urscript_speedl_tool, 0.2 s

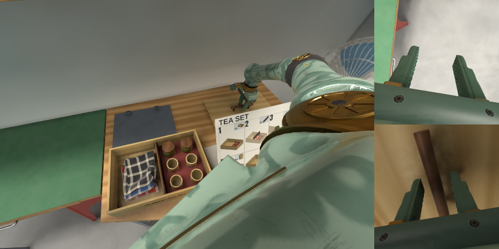R 312 596 598, 1 100 0, -23 1 97, 38. L -417 374 -14, -1 100 0, 35 0 -94, 49. Base. Head -42 52. Camera 636, 0 79 61, 100 0 0

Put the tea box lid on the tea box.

speedl(in_tool([0.004, -0.004, 0.041, 0.00, 0.00, 0.00]), a=5) # right
rq_move(168) # right
speedl(in_tool([0.000, 0.000, 0.000, 0.00, 0.00, 0.00]), a=5) # left
rq_move(142) # left
set_base([0.000, 0.000, 0.00])
set_head([0.00, 0.00])
